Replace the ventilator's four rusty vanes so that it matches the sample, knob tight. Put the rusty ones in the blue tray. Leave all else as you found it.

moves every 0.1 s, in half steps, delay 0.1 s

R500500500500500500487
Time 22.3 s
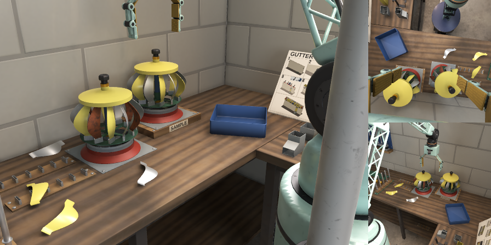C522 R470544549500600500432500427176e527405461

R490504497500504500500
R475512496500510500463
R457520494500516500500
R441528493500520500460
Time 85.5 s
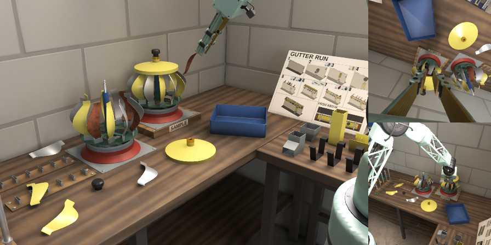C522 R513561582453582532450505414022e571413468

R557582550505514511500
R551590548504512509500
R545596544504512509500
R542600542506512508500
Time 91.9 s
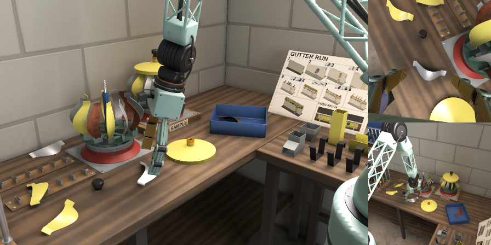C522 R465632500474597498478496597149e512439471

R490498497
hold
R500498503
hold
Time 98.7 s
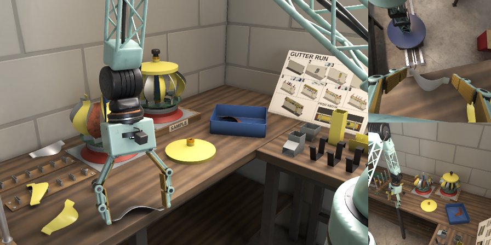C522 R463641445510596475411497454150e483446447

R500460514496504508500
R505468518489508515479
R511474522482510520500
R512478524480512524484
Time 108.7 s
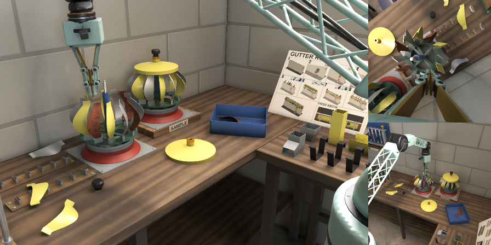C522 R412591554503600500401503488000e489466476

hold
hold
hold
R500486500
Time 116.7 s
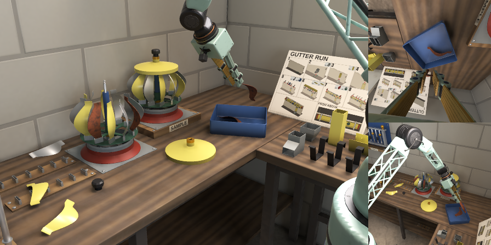C522 R545596596550578538435505576022e536442490

R555568530516518491500
R524570513513514494500
R484564487508506494500
R455562471
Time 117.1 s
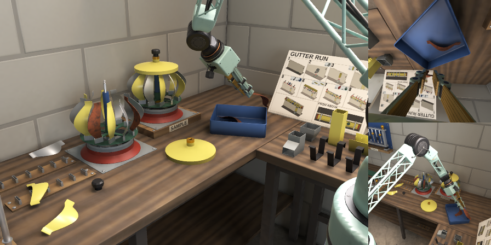C522 R555609601558572538446500584022e536455501

R445558463502500499500
R450556467
R460556472
R468552479
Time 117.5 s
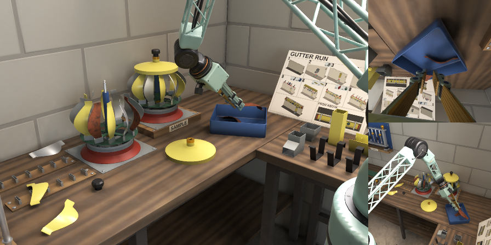C522 R545621594560570539446500584022e526464502

R477548484
R482544488
R487538492
R488532494
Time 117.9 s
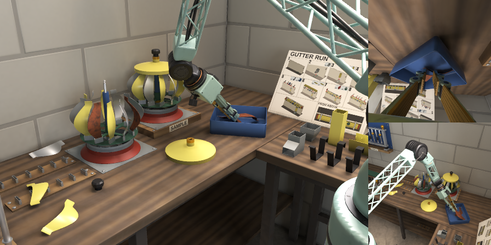C522 R540631591560570538446500584022e520471503

R495520496
R497506500500498500511
hold
R500500500
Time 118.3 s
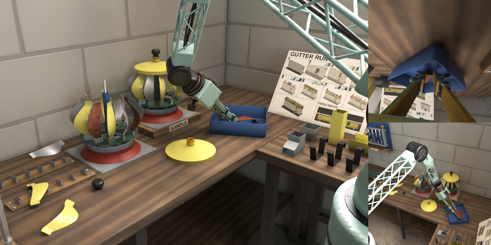C522 R539634591560570539445500584023e518474504

hold
hold
hold
hold
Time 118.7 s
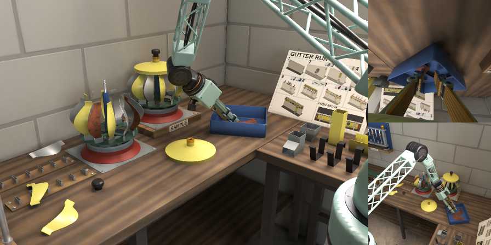C522 R539634591559570539445500584034e519474504

R488484489
R475466478500502503506
R461444459499504506500
R458438444496506508512
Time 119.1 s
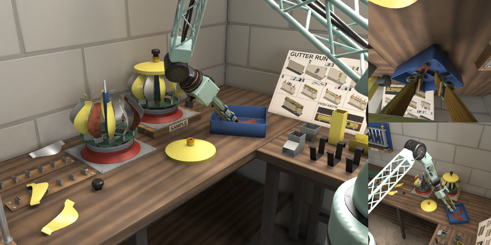C522 R535630588559571539445499584040e518471502

R452444428495508511500
R447458417495510513508
R442478411493510515500
R439492406493512515508
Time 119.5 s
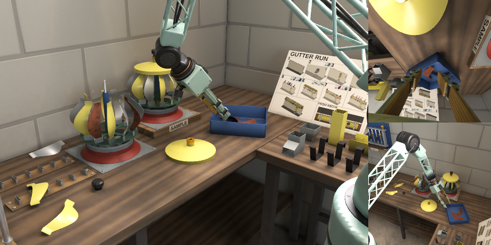C522 R525619573554576535450496586056e515457491

R436502406493512515500
R436508406492512516509
R434508402492512516500
R435510404492512516509
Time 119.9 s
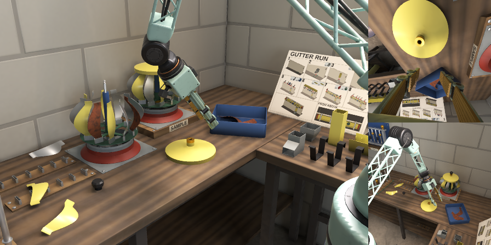C522 R511619553548582530456493590073e510450481

R433514405490512517500
R432512406491512519508
R432512406491512519500
R429510406491512519509
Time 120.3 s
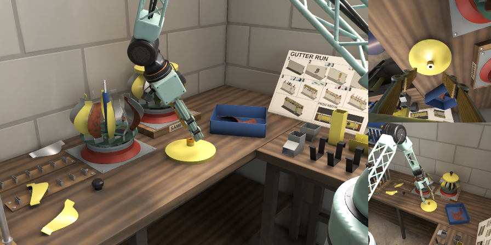C522 R497622534540588524464491593090e504445471

R428512409491510519500
R430510410491510519509
R428512409490510517500
R427512410490512517508
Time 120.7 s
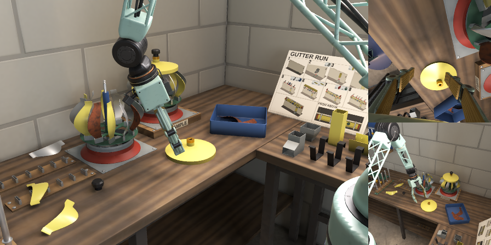C522 R482623515531593519471490595107e498442462

R424512412491512519500
R425510414491510519509
R424510412491510519500
R422512413493510517508
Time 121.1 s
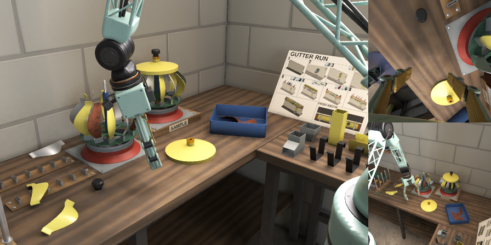C522 R467626497522597514479491597125e493440453

R420512414493510517500
R419510415491510519505
R420510417491510519500
R418510418492510520504
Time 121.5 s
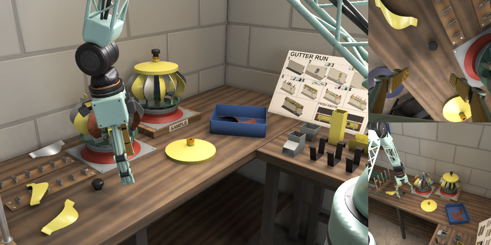C522 R450628480512599510487492599137e486440443

R418512418492510520500
R416510419492510520503
R416510419491510519500
R415510420491510519504
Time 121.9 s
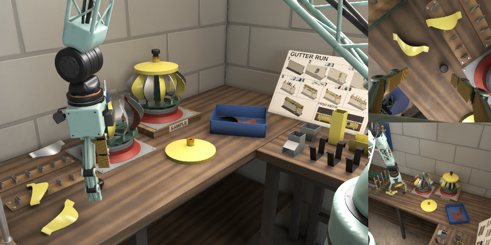C522 R433630463501600506495494600145e481440434

R415512420492510520500
R419510423494508519500
R437508439493506515500
R457506459495504511500
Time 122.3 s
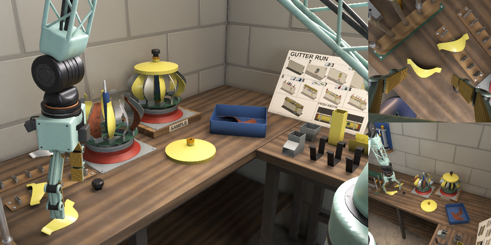C522 R416631447491599504503497600149e474442425

R479504481496502508500
hold
R499500498
hold
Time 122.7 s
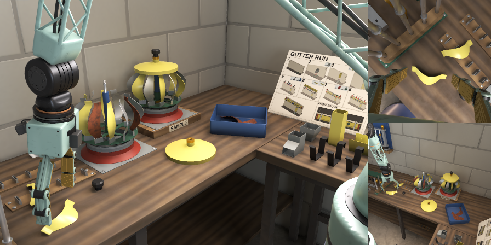C522 R412632444487599502504498600149e473443422

hold
hold
R500512500
R497526500
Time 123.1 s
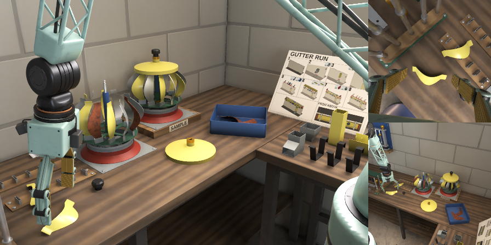C522 R412632444487599502504499600149e473443422

R496538501
R494538502
R496532501
R497522500
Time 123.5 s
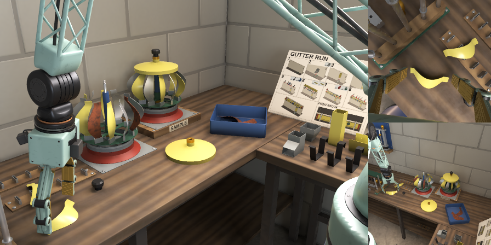C522 R411640444487599502504499600149e469448424

R499510498
hold
hold
R500500500500502500474
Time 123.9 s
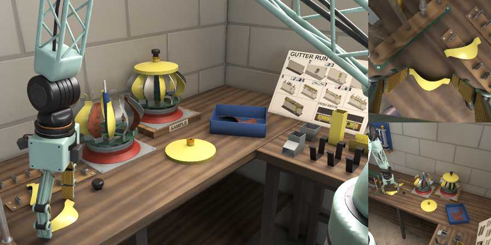C522 R410642444487599502504499600149e467450424

hold
R500500500500500500500
hold
hold
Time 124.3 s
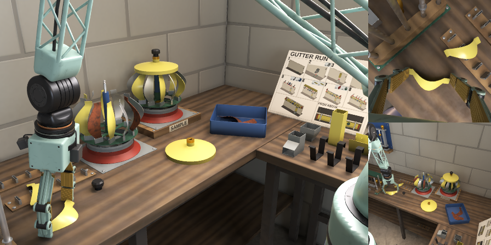C522 R411642444487599502505499600136e467450424

hold
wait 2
R500484500
R502468503500498500500
R515458521500488500500
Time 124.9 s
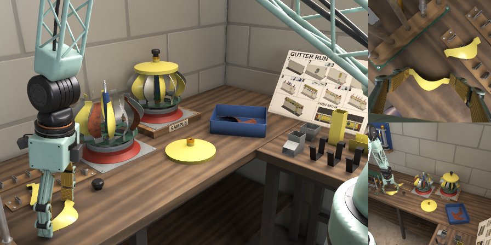C522 R410641444487599502505499600135e468450424

R528460544499478498500
R538464561499470498500
R544470569499466498500
R548478569500462500500
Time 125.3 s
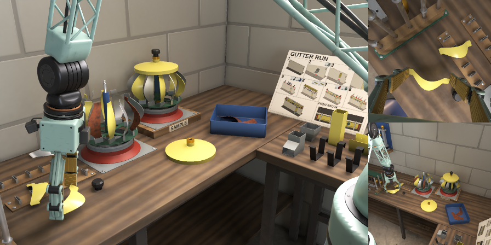C522 R415632451486599500490499600135e475443429

R550484568500462500500
R552490564502462499500
R554496560500462497500
R557502553500462497500
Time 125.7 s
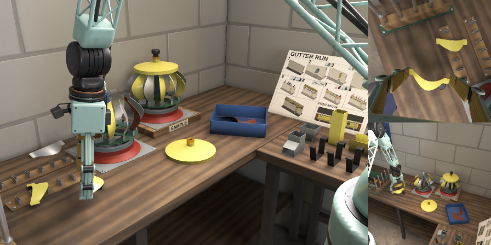C522 R426628465486599496464499593135e484440440

R559506549502464499500
R560508544502464499500
R564510538502462499500
R568512531500462497500
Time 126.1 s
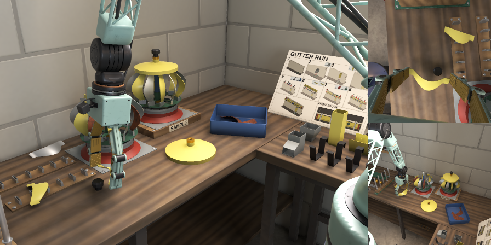C522 R438629475488599493440499580135e491440450

R570512524500464497500
R571510518502464499500
R575510513502462499500
R577510509500462497500
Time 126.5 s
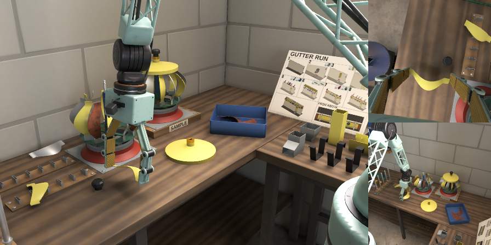C522 R452632481490599490420498560135e497440458

R581512504499462496500
R582512501500462497500
R584512497500464497500
R581512494500464497500
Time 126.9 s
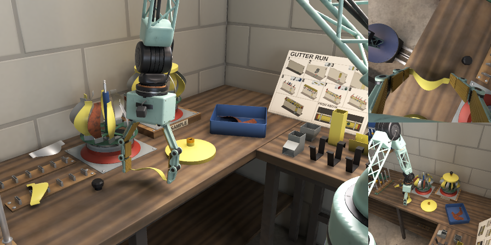C522 R467634482493599488408498539135e503439464

R573516493500468497500
R559520493499474496500
R543524495499482496500
R522526497500490497500
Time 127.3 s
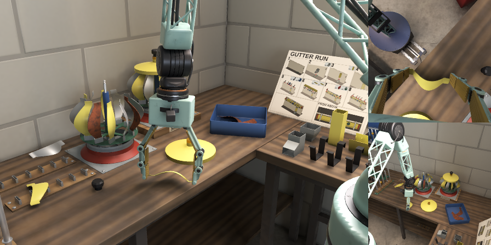C522 R484637481496599487401497514135e509439469

R509524499500496497500
hold
R502506499
R500500500
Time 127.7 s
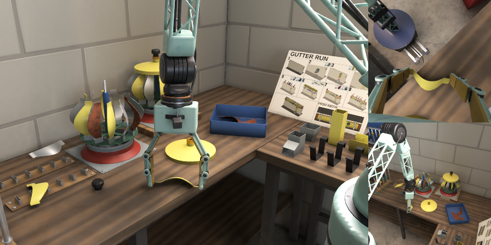C522 R487641480498599486400499509135e507443471

hold
hold
hold
R500500500500500500514
hold
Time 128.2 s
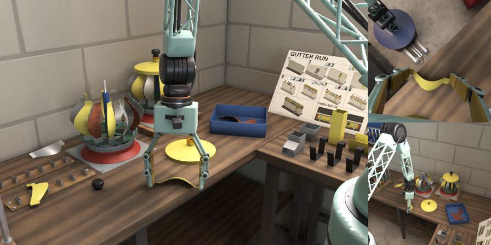C522 R487641481498599487400499509135e507443471

hold
hold
hold
hold
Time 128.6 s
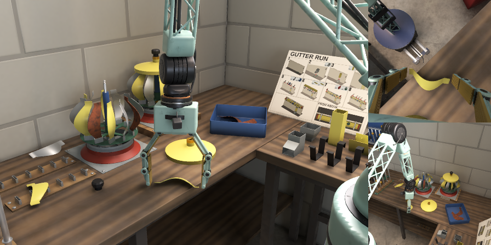C522 R487641480498599487400499509150e507443471

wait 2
R501484502
R501468504501500502496
R505460507501502504500
R506468508499504508491
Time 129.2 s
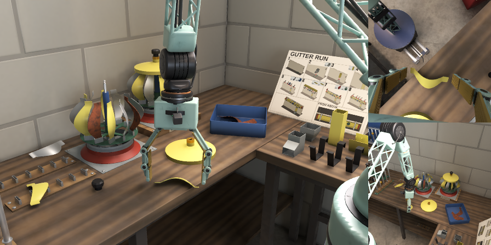C522 R487637481497599487400498509149e509440470

R509480506496504512500
R509486506498504514494
R509488506498504514500
R511488505496504515494
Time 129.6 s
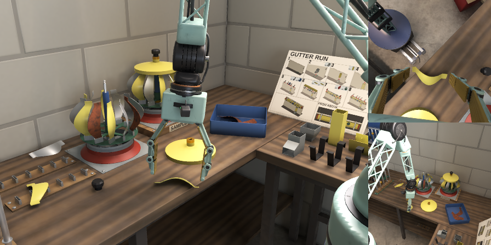C522 R489633482489598486401490512135e516436470

R511492505497506517500
R510492508497506517493
R512490506497506517500
R513490508498506521488
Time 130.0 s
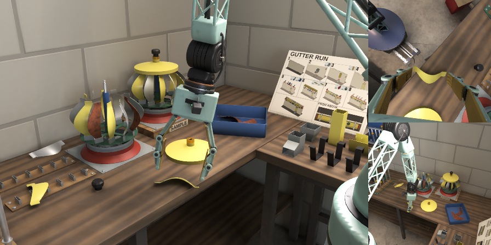C522 R491631483477596485403479516121e524434474

R517490507497508527500
R521488509495510531483
R523488508493512535500
R523490508495512538481
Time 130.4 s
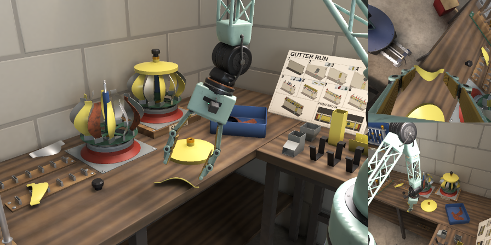C522 R495628485459590485410463523095e535435482

R523494506495512538500
R522496504495512538481
R522500499493512539500
R522502497493512539482
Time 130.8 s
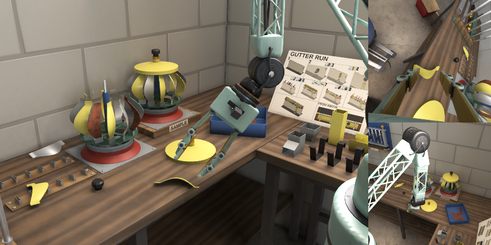C522 R500627486436576488425442531067e551443496

R523506494493512539500
R522508489493512539482
R521510488493512539500
R520510486493512539485
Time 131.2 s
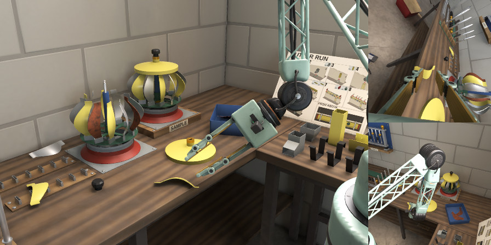C522 R504628485420559492443428538045e568462514

R519510482493512539500
R519510479493510539491
R518512480494510536500
R518514480494510536496
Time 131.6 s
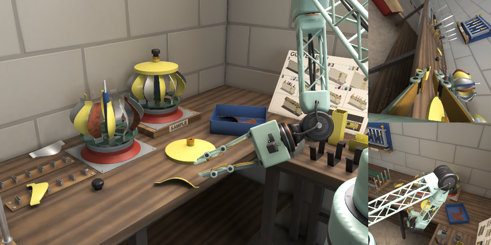C522 R509630482406534499469416546022e585490529

R515522480494510533500
R515532480496508532500
R511540480497506527500
R506548484496506522500
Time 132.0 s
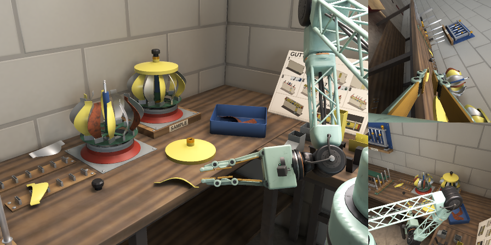C522 R512635479401513506492413549018e598521538

R495546489497506517500
R485534496498504511500
R477518499
R473506500
